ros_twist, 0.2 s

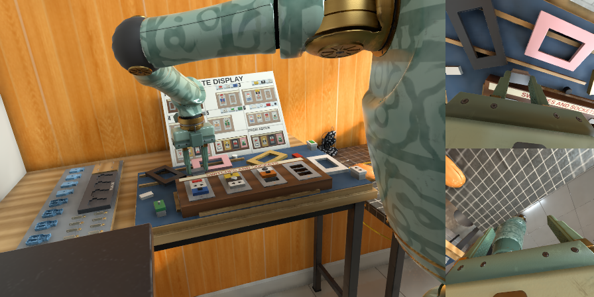R 465 -241 113, 0 0 -100, 0 -100 0, 110. L 349 546 61, 0 0 -100, 43 -90 0, 38. Base. Camera -437 348 408, 93 14 -34, 12 -99 -8

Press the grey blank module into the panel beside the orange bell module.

right_twist: {linear: {x: 0.000, y: 0.000, z: 0.000}, angular: {x: 0.00, y: 0.00, z: 0.00}}
right_gripper: {position: 0.110}
left_twist: {linear: {x: -0.033, y: -0.098, z: 0.152}, angular: {x: 0.00, y: -0.01, z: -0.04}}
left_gripper: {position: 0.027}
cmd_vel: {linear: {x: 0.000, y: 0.000}, angular: {z: 0.00}}
